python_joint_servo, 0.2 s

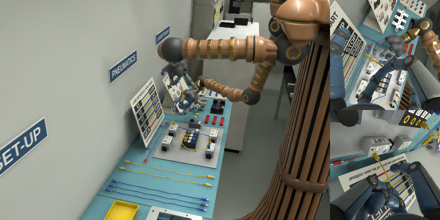R joints 36 9 2 82 55 -95 -95, 628 -372 150, 45 69 -57, 27 50 82, 0, tips 0 28 137, 32 0 179, 0 -22 93, -30 0 179. L joints 4 85 -105 86 -87 40 -31, 626 -319 389, 0 -57 -82, -33 -77 54, 0, tips 0 7 164, 116 0 177, 0 -8 163, -127 0 172. Torso joints 655. Base. Camera 252 1447 1071, 22 -87 -44, -97 -26 2
right.servo_j([0.635, 0.165, 0.029, 1.424, 0.958, -1.651, -1.654])
right.gripper.move(0.000)
right.move_thumb(0.000, 0.028, 0.137)
right.move_index(0.032, 0.000, 0.179)
right.move_middle(0.000, -0.022, 0.093)
right.move_ring(-0.030, 0.000, 0.179)
left.servo_j([0.073, 1.489, -1.834, 1.492, -1.519, 0.697, -0.537])
left.gripper.move(0.000)
left.move_thumb(0.000, 0.007, 0.164)
left.move_index(0.116, 0.000, 0.177)
left.move_middle(0.000, -0.008, 0.163)
left.move_ring(-0.127, 0.000, 0.172)
torso.move(0.655)
base.move(0.000, 0.000, 0.000)

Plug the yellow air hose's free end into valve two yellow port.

right.servo_j([0.638, 0.169, 0.036, 1.517, 0.973, -1.722, -1.581])
right.move_thumb(0.000, 0.037, 0.119)
right.move_index(0.031, 0.000, 0.179)
right.move_middle(0.000, -0.022, 0.103)
right.move_ring(-0.030, 0.001, 0.180)
left.servo_j([0.072, 1.487, -1.835, 1.488, -1.519, 0.697, -0.539])
left.move_thumb(0.000, -0.014, 0.143)
left.move_index(0.115, 0.000, 0.177)
left.move_middle(0.000, 0.022, 0.132)
left.move_ring(-0.129, 0.000, 0.171)
